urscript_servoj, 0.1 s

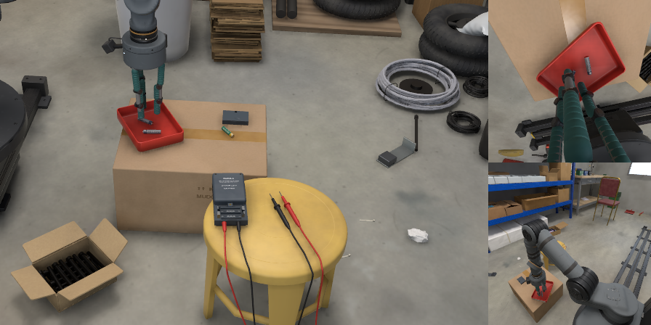R joints -27 21 52 124 0 4 -27, 498 104 246, 1 0 -100, 52 -86 0, 33. Torso joints 244. Base. Camera 735 -1348 1243, 1 78 -62, 100 3 5
servoj([-0.4757, 0.3692, 0.9036, 2.1661, -0.0061, 0.0773, -0.4706])
rq_move(189)
set_torso([0.244])
set_base([0.000, 0.000, 0.0000])

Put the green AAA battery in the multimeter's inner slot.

servoj([-0.4410, 0.3390, 0.8488, 2.0446, -0.0690, 0.2804, -0.4469])
rq_move(155)
